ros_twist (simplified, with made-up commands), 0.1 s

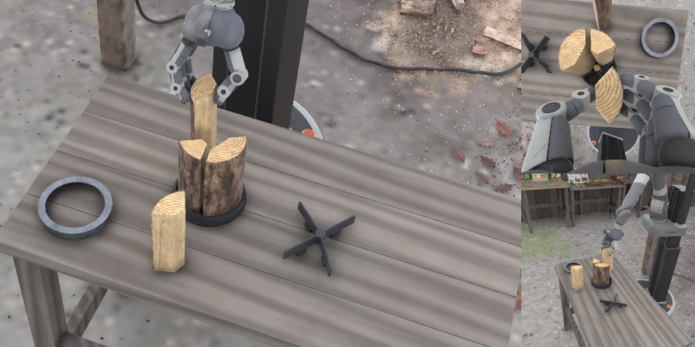R 500 263 234, 33 12 -94, 31 -95 -1, 41, tips 0 -31 175, 30 27 178, 0 33 178, -30 28 178. Camera 1458 969 1369, -57 -33 -75, -58 81 8

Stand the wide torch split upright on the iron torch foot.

twist: {linear: {x: 0.103, y: 0.007, z: -0.019}, angular: {x: 0.01, y: -0.01, z: -0.90}}
gripper: {position: 0.026}
thumb: {thumb_x: 0.000, thumb_y: 0.000, thumb_z: 0.000}
index: {index_x: 0.000, index_y: 0.000, index_z: 0.000}
middle: {middle_x: 0.000, middle_y: 0.000, middle_z: 0.000}
ring: {ring_x: 0.000, ring_y: 0.000, ring_z: 0.000}
